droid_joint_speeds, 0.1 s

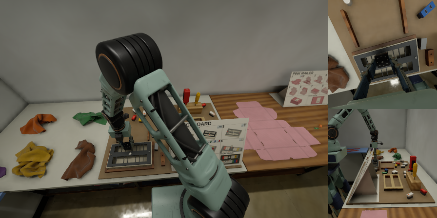R joints -42 40 2 110 -4 30 48, 368 320 107, 1 0 -100, -1 -100 0, 43. Torso joints 423. Base. Camera 0 129 780, 69 -5 -73, -8 -100 0

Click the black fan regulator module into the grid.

[0.00, 0.00, 0.00, 0.00, 0.00, 0.00, 0.00, 0.75, 0.000, 0.000, 0.000, 0.00]
